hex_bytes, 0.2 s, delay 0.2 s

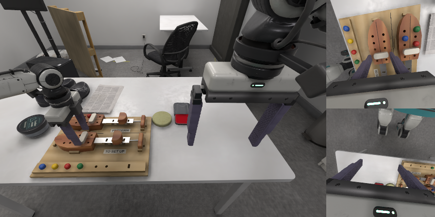R 130 258 195, 0 100 0, -100 0 1, 128. L -324 456 364, 0 100 0, -1 0 100, 65. Base. Camera 534, 0 66 75, 100 0 0

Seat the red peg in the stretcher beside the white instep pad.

80080080080080080000086B5DB80D8008008007E7800800800
